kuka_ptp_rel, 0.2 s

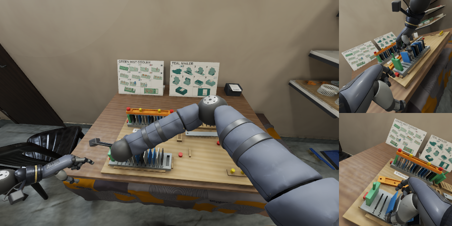R joints 86 -1 -110 95 43 -77 131, 494 136 902, 7 28 -96, 97 -25 0, 46, tips 15 4 124, 15 88 126, 6 44 67, -10 40 60, -22 41 53. L joints 4 78 -29 101 138 -38 -66, 436 315 882, 2 -43 -90, -69 65 -32, 47, tips 15 -4 124, 15 -88 126, 6 -43 74, -10 -40 66, -22 -39 59. Torso joints 717. Base. Head -10 41. Camera 133 -15 1436, 74 -13 -66, -18 -98 0

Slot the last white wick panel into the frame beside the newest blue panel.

R: GRIP(47.0)
R: SET_middle({middle_x 0.0, middle_y -0.2, middle_z 3.2})
R: SET_little({little_x 0.3, little_y -1.4, little_z 3.3})
L: GRIP(46.7)
